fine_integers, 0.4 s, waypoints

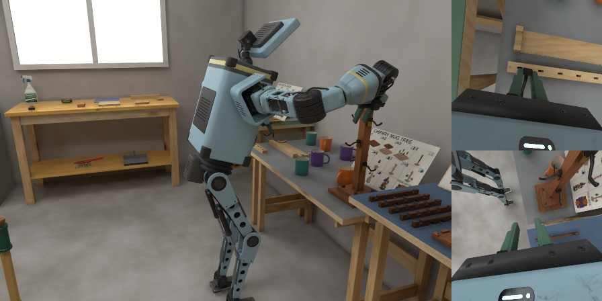R 364 -490 427, 0 45 -89, 100 0 0, 32. L 517 613 101, 47 -3 -88, -7 -100 0, 17. Base. Camera -544 -1580 706, 29 91 -29, 95 -31 0
36416,-49005,42675,-19569,-19663,-4679,3217,51670,61326,10085,30327,-1082,7563,1718,0,0,0

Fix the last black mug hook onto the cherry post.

36447,-49009,42675,-19578,-19667,-4650,3217,50450,52848,14207,28209,-8039,6881,0,2,18,2
